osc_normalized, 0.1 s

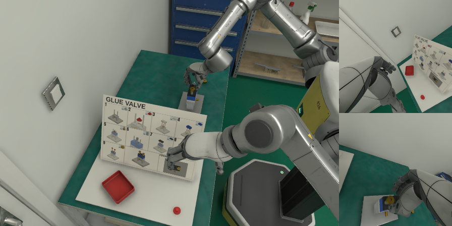R 608 -112 180, 0 0 -100, 82 -57 0, 34, tips 14 26 134, 26 76 135, 6 76 135, -11 44 71. L 526 422 414, 0 0 -100, -100 0 0, 104, tips 9 10 133, 25 -112 135, 7 -113 135, -11 -113 131. Base. Camera 537 730 963, 13 -63 -77, -97 -23 2

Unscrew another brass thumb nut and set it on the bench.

[0.000, 0.000, -0.039, 0.000, 0.000, 0.000, 0.39, 0.000, -0.012, 0.003, 0.000, 0.000, 0.000, 0.000, 0.000, 0.000, 0.000, 0.000, 0.000, 0.000, 0.000, 0.000, 0.000, 0.000, 0.000, -1.00, 0.000, 0.000, 0.000, 0.000, 0.000, 0.000, 0.000, 0.000, 0.000, 0.000, 0.000, 0.000, 0.000, 0.000, 0.000]
